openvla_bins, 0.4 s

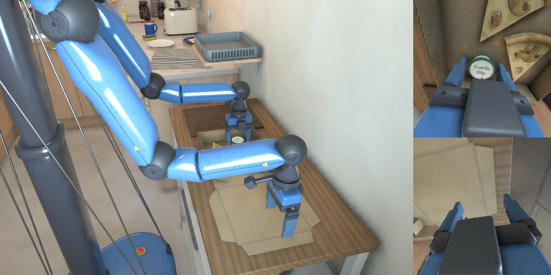R 195 217 829, 1 84 54, 23 53 -82, 94. L 125 16 1249, 1 84 54, -97 13 -18, 70. Base. Camera 717, -1 -84 -54

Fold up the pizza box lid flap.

128 139 134 131 128 129 255 128 116 119 128 128 128 189 128 128 128
